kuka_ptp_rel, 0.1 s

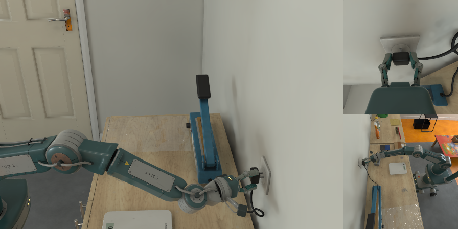R joints 12 66 48 -60 -41 -38, 879 -69 200, 92 38 -1, -2 1 -100, 39. Base. Camera 617 -951 916, 2 87 -49, 100 -3 -1

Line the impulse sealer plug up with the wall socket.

PTP_REL {A1 -0.03, A2 0.59, A3 -1.26, A4 -0.66, A5 0.36, A6 0.88}
GRIP(0.0)
